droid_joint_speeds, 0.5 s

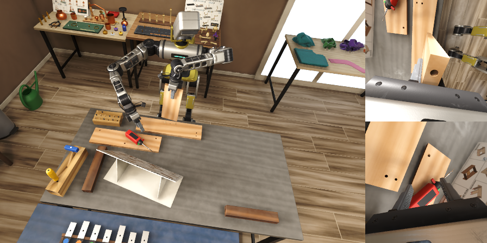R joints 73 42 -73 77 90 -66 80, 579 -176 863, 25 42 -87, 69 55 46, 66. L joints 126 13 -109 86 124 -80 148, 440 5 1048, 5 -6 -100, -99 12 -6, 18. Torso joints 350. Base. Camera 1333 105 1921, -63 -2 -78, -12 99 8

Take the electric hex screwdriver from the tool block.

[0.00, 0.01, 0.00, 0.02, -0.01, 0.02, -1.84, 0.40, -0.12, -0.15, -0.09, -0.14, -0.01, -0.01, 0.17, 1.00, 0.000, 0.000, 0.000, 0.000]
